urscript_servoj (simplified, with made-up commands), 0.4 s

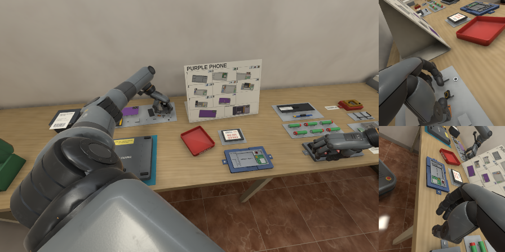R joints 62 40 -43 51 101 -91 -86, 651 -221 100, 0 -1 -100, -24 97 -1, 21, tips 17 28 124, 25 66 125, 6 66 125, -14 66 121. L joints 31 60 -18 47 101 -85 -64, 514 523 21, -25 -17 -95, -69 72 5, 12, tips 17 -26 108, 26 -66 109, 6 -44 75, -13 -40 66. Torso joints 654. Base. Head 36 49. Camera 113 46 606, 53 38 -76, 59 -81 0
right: servoj([1.0739, 0.6905, -0.7480, 0.8937, 1.7571, -1.5836, -1.5071])
right: rq_move(198)
right: set_thumb([0.017, 0.028, 0.124])
right: set_index([0.025, 0.066, 0.125])
right: set_middle([0.006, 0.066, 0.125])
right: set_ring([-0.014, 0.066, 0.121])
left: servoj([0.5386, 1.0532, -0.3117, 0.8224, 1.7637, -1.4917, -1.1206])
left: rq_move(223)
left: set_thumb([0.017, -0.026, 0.108])
left: set_index([0.026, -0.066, 0.109])
left: set_middle([0.006, -0.044, 0.075])
left: set_ring([-0.013, -0.040, 0.066])
set_torso([0.654])
set_base([0.000, 0.000, 0.0000])
set_head([0.6267, 0.8564])

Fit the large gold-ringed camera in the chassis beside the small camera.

right: servoj([1.0743, 0.6898, -0.7478, 0.8919, 1.7575, -1.5843, -1.5079])
right: set_thumb([0.017, 0.029, 0.124])
right: set_ring([-0.015, 0.066, 0.121])
left: servoj([0.5865, 1.0207, -0.3289, 0.7346, 1.7461, -1.5165, -1.1562])
left: rq_move(224)
left: set_index([0.025, -0.066, 0.109])
left: set_middle([0.006, -0.044, 0.074])
set_base([0.000, 0.000, 0.0002])
set_head([0.6253, 0.8557])
